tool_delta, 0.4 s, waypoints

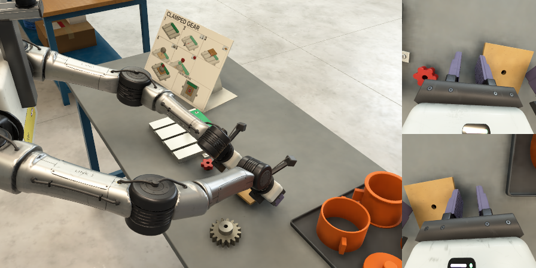R 213 890 865, 43 84 34, 62 0 -79, 30. L 111 890 994, 42 84 34, 62 0 -78, 30. Base. Camera 936, 0 61 79, 100 0 0

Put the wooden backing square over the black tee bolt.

R501494499 L502506499500500500500 B500500500
